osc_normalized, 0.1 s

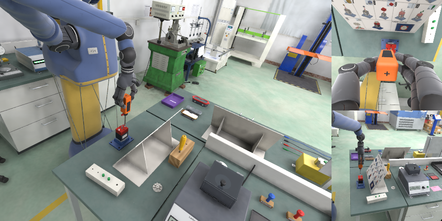R 642 -209 293, -1 0 -100, 2 -100 0, 35, tips 0 -29 176, 15 29 178, -15 29 177. Base. Camera 1223 -786 826, -40 72 -57, 80 57 15

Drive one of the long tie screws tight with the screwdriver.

[-0.001, 0.006, -0.002, 0.000, 0.000, 0.000, 0.73, 0.000, 0.000, 0.000, 0.000, 0.000, 0.000, 0.000, 0.000, 0.000, 0.000, 0.000, 0.000]
